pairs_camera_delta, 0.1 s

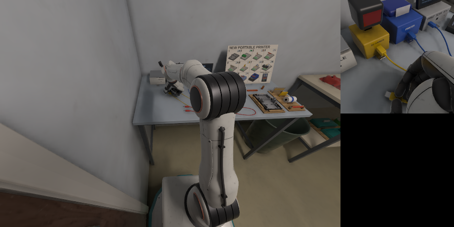R -11 -167 901, -42 46 79, 78 -26 57, 0, tips 24 53 154, 26 81 156, 8 62 106, -14 57 94, -30 56 85. Base. Camera 562, 0 -68 -73

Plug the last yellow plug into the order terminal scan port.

position x=+0 y=+0 z=+0 grip=+1 thumb thumb_x=+0 thumb_y=+2 thumb_z=+0 index index_x=+0 index_y=-2 index_z=+0 middle middle_x=+1 middle_y=+0 middle_z=+0 ring ring_x=+0 ring_y=+0 ring_z=+0 little little_x=+1 little_y=+0 little_z=+0 | base forward=+0 left=+0 turn_left=+0.0
